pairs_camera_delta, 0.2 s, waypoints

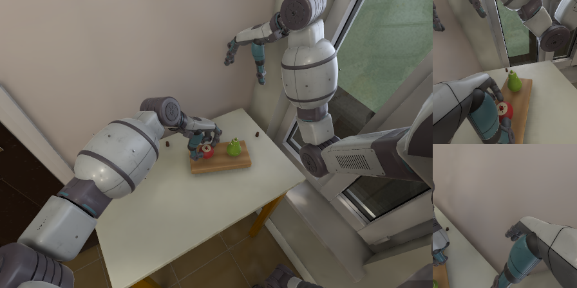R 94 -247 755, -6 60 79, -72 -58 38, 119, tips 21 -14 152, 30 130 154, 6 130 155. L -33 26 809, 12 76 64, -65 55 -53, 28, tips 24 -25 134, 25 -91 135, 9 -56 78. Camera 723, 6 -60 -79

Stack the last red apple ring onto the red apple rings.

R: position x=+0 y=+0 z=+0 | L: position x=+0 y=+0 z=+0 rotation rx=+0.0 ry=+0.0 rz=+0.0 grip=+3 thumb thumb_x=+0 thumb_y=+3 thumb_z=+1 index index_x=-1 index_y=-2 index_z=+1 middle middle_x=+0 middle_y=+0 middle_z=+1
